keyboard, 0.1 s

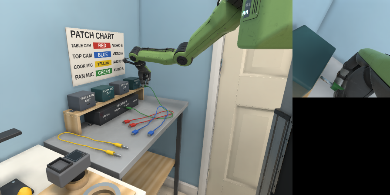R -16 246 1089, 2 100 -5, 48 3 88, 9, tips 15 35 124, 24 59 125, 6 58 125, -10 43 55. Base. Camera 1174, 0 29 96, 100 1 0

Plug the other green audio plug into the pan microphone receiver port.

> a1 w1 x9
